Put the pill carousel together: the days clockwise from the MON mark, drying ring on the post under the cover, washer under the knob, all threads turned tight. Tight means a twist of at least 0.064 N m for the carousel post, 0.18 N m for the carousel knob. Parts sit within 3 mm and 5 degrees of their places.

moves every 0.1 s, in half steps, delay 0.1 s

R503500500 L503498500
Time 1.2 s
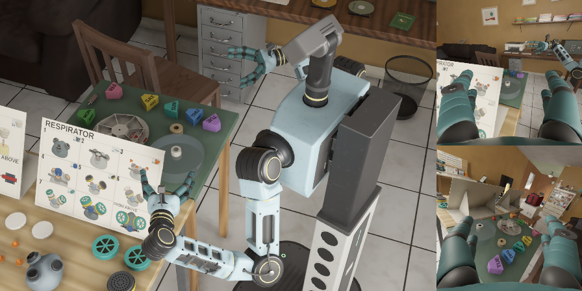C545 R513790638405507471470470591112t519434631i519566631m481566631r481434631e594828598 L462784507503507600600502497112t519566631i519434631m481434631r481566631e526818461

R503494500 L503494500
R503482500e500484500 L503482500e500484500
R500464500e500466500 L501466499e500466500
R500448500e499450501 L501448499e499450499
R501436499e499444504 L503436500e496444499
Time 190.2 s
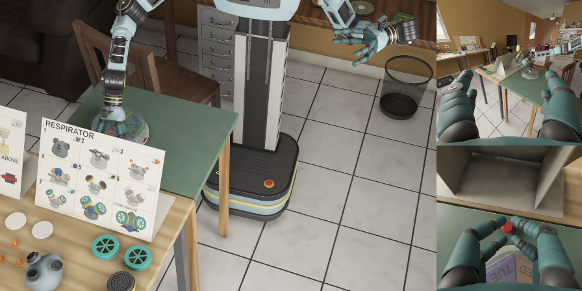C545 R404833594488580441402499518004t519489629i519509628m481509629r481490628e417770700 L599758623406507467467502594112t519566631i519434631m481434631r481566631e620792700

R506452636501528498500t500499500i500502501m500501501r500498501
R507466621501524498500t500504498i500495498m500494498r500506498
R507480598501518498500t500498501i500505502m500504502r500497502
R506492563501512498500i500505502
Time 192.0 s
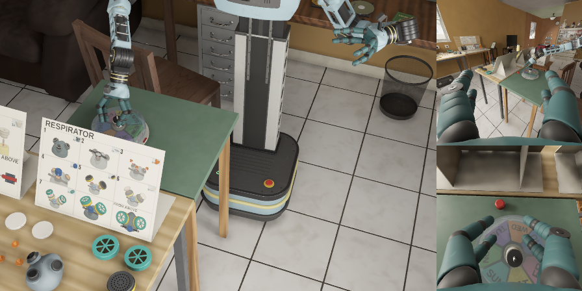C545 R405828610482580443404500529050t519466631i519532631m481533631r481467631e411763715 L599758623406507467467502594112t519566631i519434631m481434631r481566631e620793700

R501566376497474501500i500502500
R503560410497482501500
R501544450
R501522478498496503500
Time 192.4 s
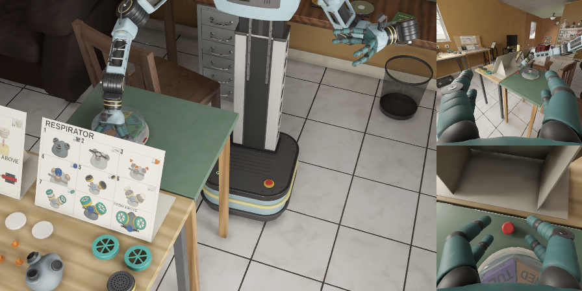C545 R404839589492580441401500514056t519464631i519536631m481536631r481464631e422772694 L599758623406507467467502594112t519566631i519434631m481434631r481566631e620793700

R498508495
hold
hold
hold
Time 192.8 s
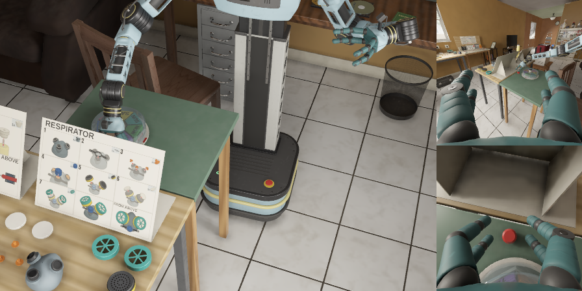C545 R404842586492580440401499512056t519464631i519536631m481537631r481464631e425773689 L599758623406507467467502594112t519566631i519434631m481434631r481566631e620793700

R499512502501500498500t500512500i500488500m500488500r500512500
R498526503
R498536503499500497500t500512500i500488500m500488500r500512500
R498538503t500513500i500488500m500487500r500512500
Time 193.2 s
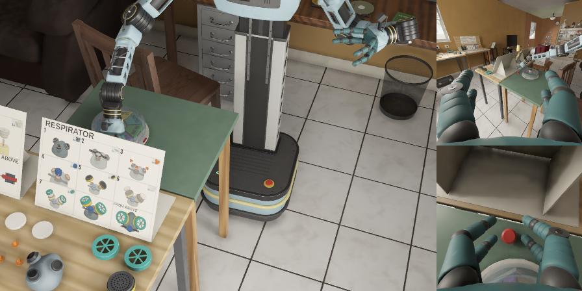C545 R404844586492580441401500512037t519474631i519527631m481527631r481473631e425774689 L599758623406507467467502594112t519566631i519434631m481434631r481566631e620793700

R500526504t500512500i500488500m500487500r500512500
R501514503t500503499i500495499m500495499r500505499
Rt500503498i500493497m500491497r500509497
hold
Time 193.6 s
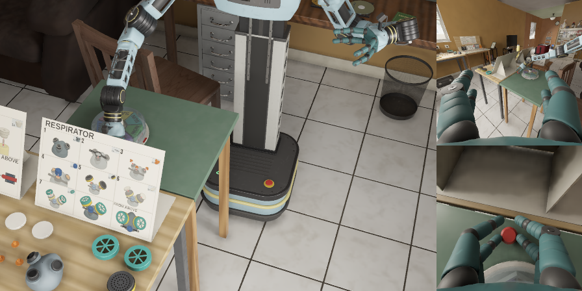C545 R404848586493580440401500513016t519484631i519516631m481520632r481479632e428775687 L600758624406507467467502594112t519566631i519434631m481434631r481566631e620792700

R499506502
R499500502m500492497
R498474503
R500442509e464476528
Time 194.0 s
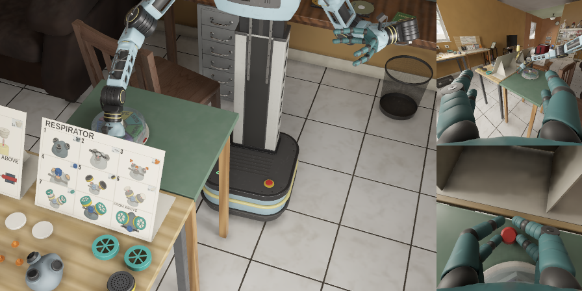C545 R404848586493580440401500513010t519486630i519512629m481520631r481480631e428775687 L600758623406507467467502594112t519566631i519434631m481434631r481566631e620793700

R500410532500506500500t500502500i500498500m500491498r500509498
R503394564500512500500t500503499i500497499m500494498r500506498
R506404600500518500500t500504499i500495499m500494498r500506498
R505422625500524500500t500498501i500504502m500503502r500497502
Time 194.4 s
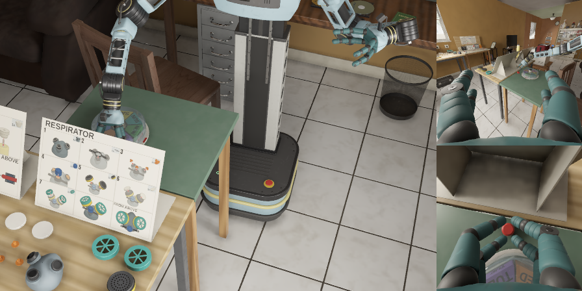C545 R404835591490580441401500517005t519489629i519510628m481510628r481490628e420771695 L599758623406507467467502594112t519566631i519434631m481434631r481566631e620792700

R507442637500526500500t500501500i500499500m500498500r500502500
R507454637501528498500t500498501i500503502m500504502r500497502
R509468622501524498500t500503499i500495499m500496499r500504499
R508480599501518498500t500499501i500501501m500501501r500499501
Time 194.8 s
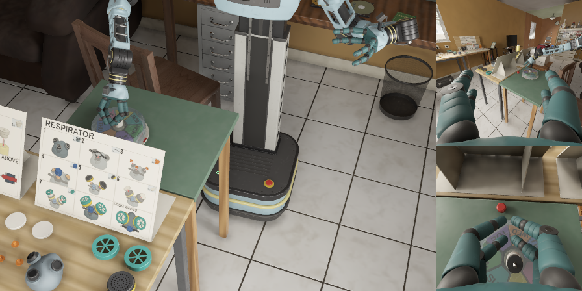C545 R405825613481579442405500531006t519488630i519511629m481511629r481490629e411761716 L599758623406507467467502594112t519566631i519434631m481434631r481566631e620792700

R506492563501512498500t500503499i500495498m500494498r500506498
R504498534t500499501i500501501m500501501r500499501
R501502514t500498501i500504502m500504502r500496502
R502504505
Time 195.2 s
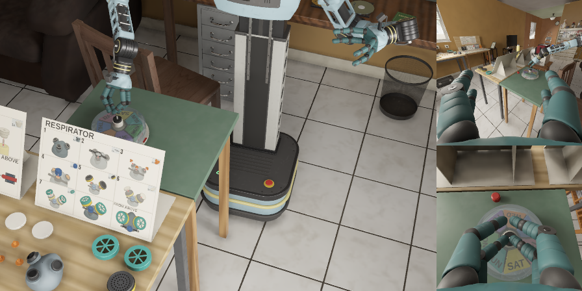C545 R405824623478580444407500538003t519489630i519509629m481508629r481492629e408753724 L599758623406507467467502594112t519566631i519434631m481434631r481566631e620792700

hold
hold
R502500501
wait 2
R500502472500494500500t500493500i500507500m500507500r500493500
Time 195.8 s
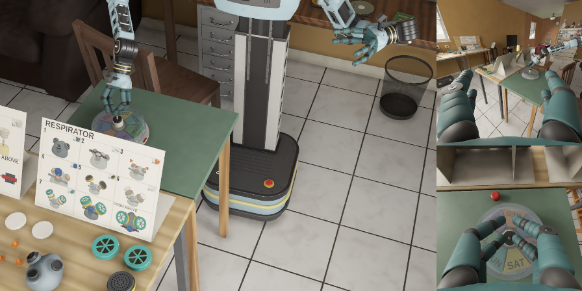C545 R405824623478580444407500538009t519487631i519513631m481513631r481488631e408753725 L599758623406507467467502594112t519566631i519434631m481434631r481566631e620792700

R498508439500488500500t500481500i500519500m500519500r500481500
R495526399500480500500i500518500m500518500r500482500e524570424
R495546371499474502500e537580394
R495560355499470502500t500496500
